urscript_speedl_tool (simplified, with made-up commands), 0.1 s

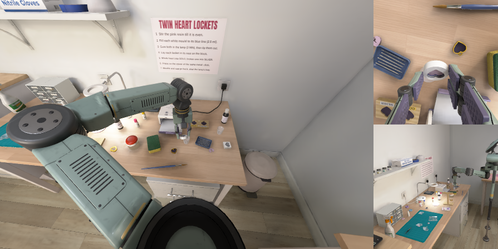R -17 485 421, 1 100 -1, -100 1 -10, 41. Base. Head 4 45. Camera 581, 0 71 71, 100 0 0

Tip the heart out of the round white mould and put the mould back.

speedl(in_tool([0.196, -0.148, 0.058, 0.06, 1.05, -0.29]), a=5)
rq_move(181)
set_base([0.000, 0.000, 0.00])
set_head([0.00, 0.00])
